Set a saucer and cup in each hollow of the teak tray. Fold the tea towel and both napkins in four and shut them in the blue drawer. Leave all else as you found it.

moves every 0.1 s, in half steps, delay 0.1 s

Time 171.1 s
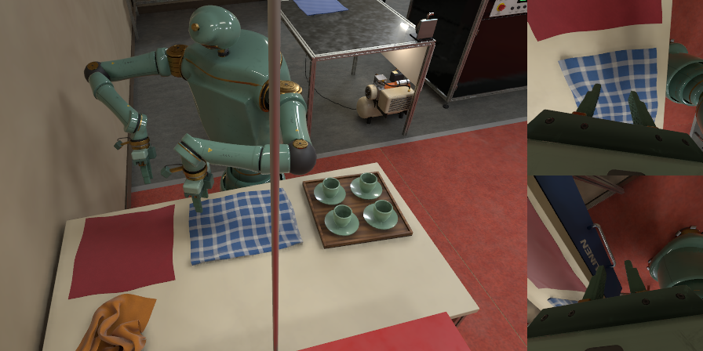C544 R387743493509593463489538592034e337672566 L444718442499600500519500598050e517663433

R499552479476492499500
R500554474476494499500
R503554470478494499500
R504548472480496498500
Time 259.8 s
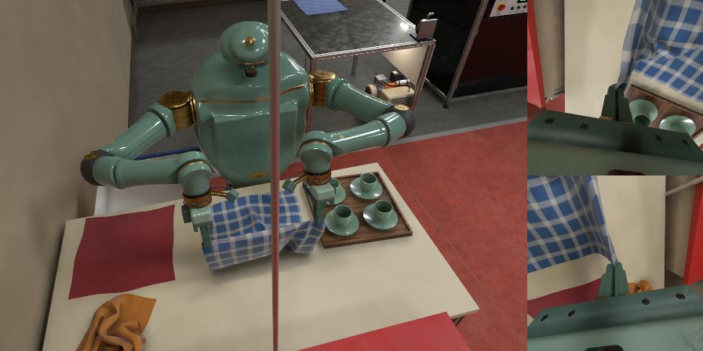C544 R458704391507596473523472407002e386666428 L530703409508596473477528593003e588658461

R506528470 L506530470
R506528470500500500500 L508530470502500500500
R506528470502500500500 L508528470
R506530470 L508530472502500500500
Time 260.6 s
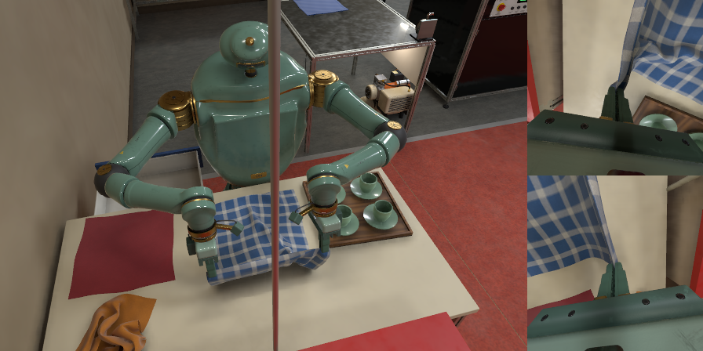C544 R461717378506597476524475406002e393675425 L532717396506597476476524594003e583669458

R506528470502500500500 L508528472502500502500
R506528470 L508528470
R506528470502500500500 L508528470
R506528470 L508528470502500500500
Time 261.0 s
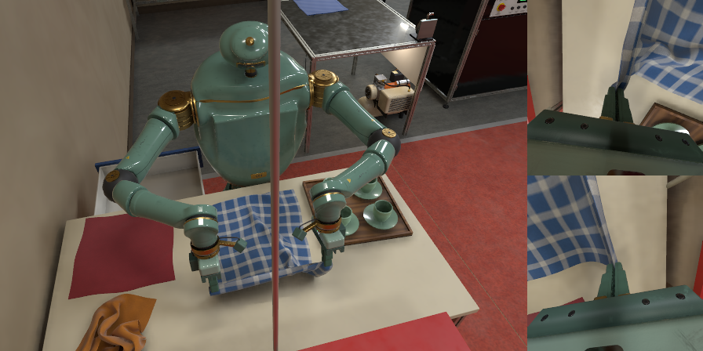C544 R462724371506597478523477406002e398679423 L534723389505597478476522595003e579673456

R508528470502500502500 L510530470
R506528468 L508528470502500500500
R506528468500500500500 L508528470
R506528470502500500500 L510528470502500500500
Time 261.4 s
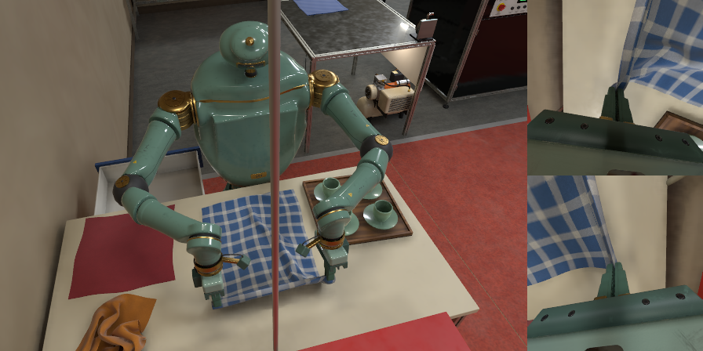C544 R464730364505598480524479405002e405682421 L535730382505598480476521595003e574677454

R508526470 L508526468
R508524468502500502500 L510526468500500500500
R506524468 L510526468500500500500
R506522468500500500500 L508522468502500500500
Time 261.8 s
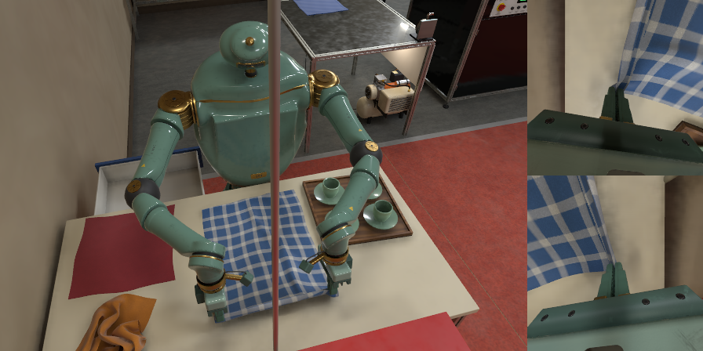C544 R466736358505598482524482405002e413684420 L537736375505598482476519595003e566680451

R504518470500500500500 L508516472
R503512478 L505512478500500500500
R505508484 L505508484
hold
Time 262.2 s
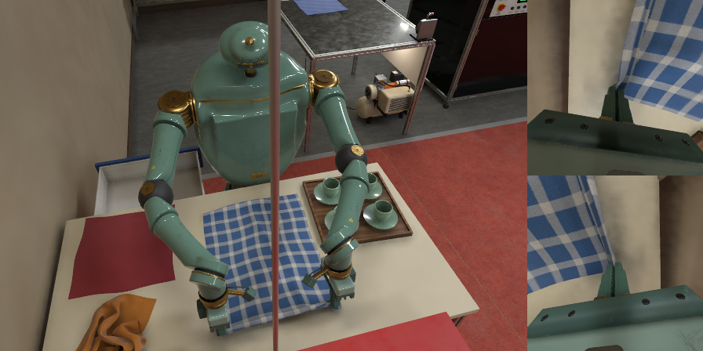C544 R467741351505598483524483404002e422685420 L539741369504599483477517596003e555681449

R498498498500502500500 L502498498
hold
R500498500
hold
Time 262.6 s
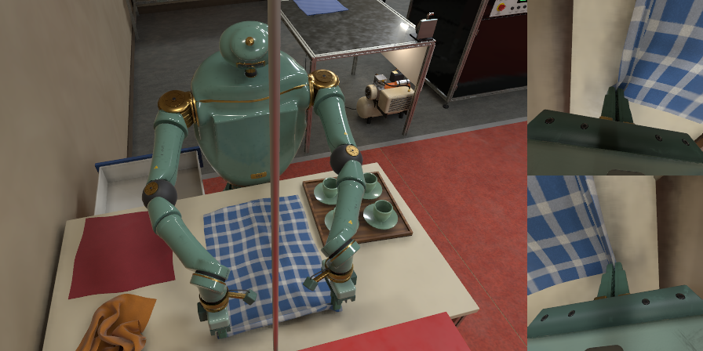C544 R467741350504598483523482404002e423685419 L539741368504598483477518596003e553680448

hold
R500498496496500500510 L502496496496500500510
R503496490492500500524 L503496490492500498524
R505496484488498499500 L503498484490500495500
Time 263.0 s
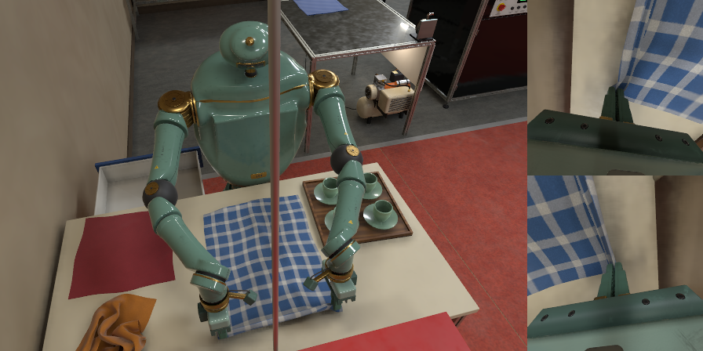C544 R467741350505598483523482404002e424685419 L539741368504598483477518596003e553680448

R507496480486498497538 L501496478486500495514
R505496478484500495500 L501494476484500497500
R507494476482500495500 L505494474482500497500
R507492474480500497500 L506494472480500495500
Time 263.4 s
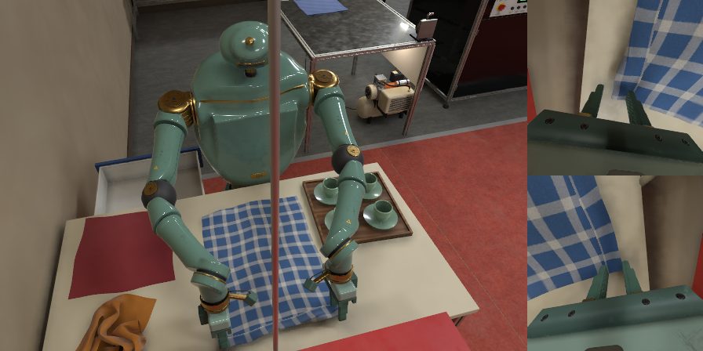C544 R469741345507596473523472407039e423685420 L540740363507596473477528593041e554681448

R506490472480500497500 L506490472480498495500
R503478480484500495500 L507478480484498495500
R500464492490500497500 L506464492490500497500
R498452504498500500500 L502452504498502500500
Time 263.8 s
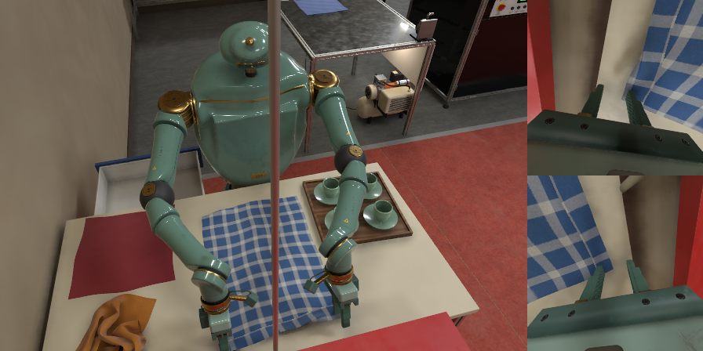C544 R470739340510591461522460411040e421686420 L541738358510591461478541589041e556681449

R495448512504500500500 L499448512504500502500
R493446516506500500500 L499446516506500502500
R491448520506500502500 L499446522506500500500
R484452531508500502500 L500452536508500502500
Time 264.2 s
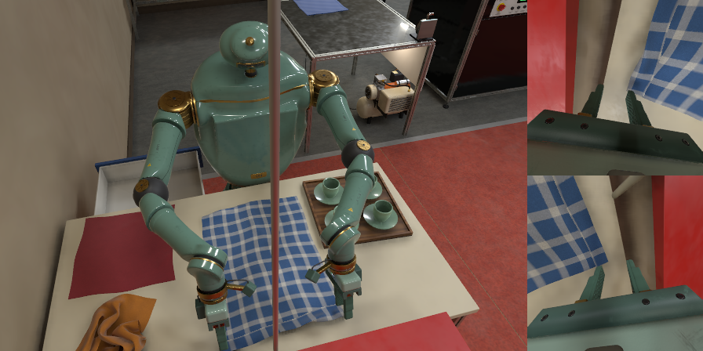C544 R469728342510592461522460411040e418682419 L541728359510592461478540589041e561676449

R476458545512500503505 L499460550512500503505e542476510
R467470558516500503500 L499470564516500503500e547476515
R462480566518500503503 L500478576518500505503
R460486570518500505500 L500486580518500505500
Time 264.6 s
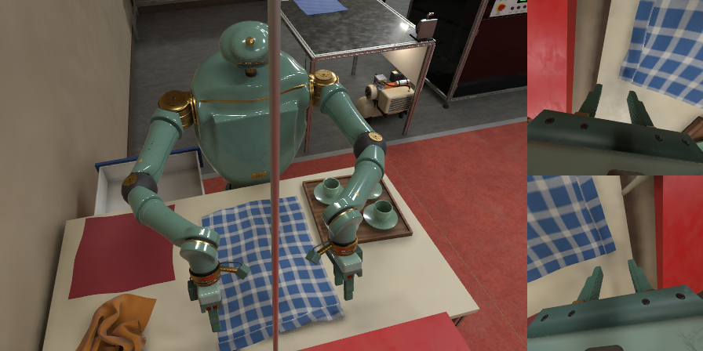C544 R464719350508594468523467408045e410678420 L541719369508594468477533592046e570672452

R460486572518500505504e445480515 L500486580518500505504
R458486572518500503500 L500484582518502503500
R458484570518500503500 L500484580518502503500
R462486566518500505500 L500486574518500505500
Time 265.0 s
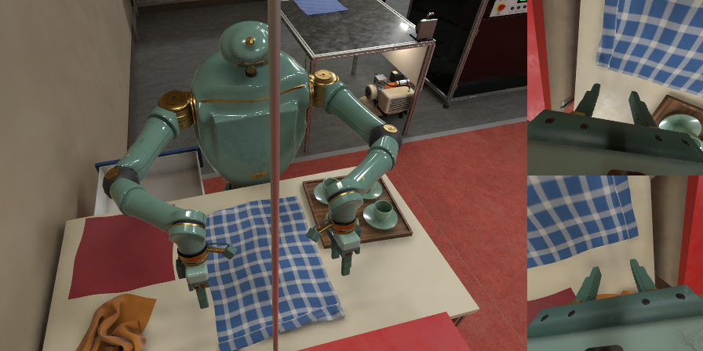C544 R455716365505598479524478405053e398675423 L541716386505598479477522595053e581669457

R467488558516500503503 L498488566516498505504
R473490547512500503500 L499490554514500503500
R480494535510500503500 L500492538510500503500
R489498517 L499496520
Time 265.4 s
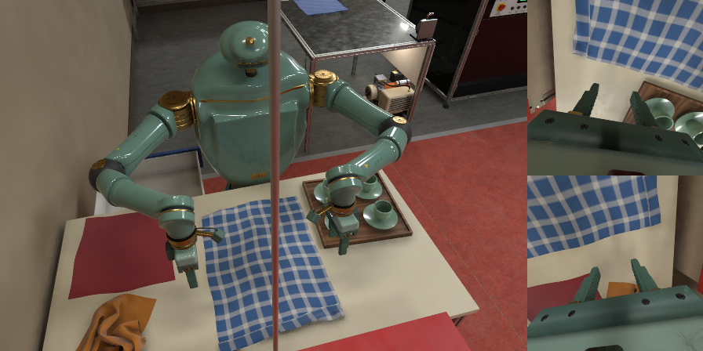C544 R449714376503599488524487404056e389671426 L541714399503599488476512596057e588666461

R498498506 L500500508
hold
hold
R506508508502500500500 L494508504502500500500
